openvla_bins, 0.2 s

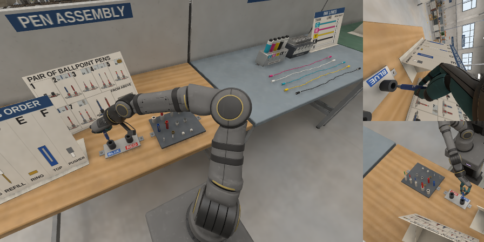R -316 39 621, -30 26 92, -90 25 -36, 3, tips 13 27 105, 13 50 106, 5 37 61. Base. Camera 614, 0 -67 -74

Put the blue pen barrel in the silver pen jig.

128 128 128 128 128 128 1 128 128 128 128 128 128 128 128 127 128 128 128
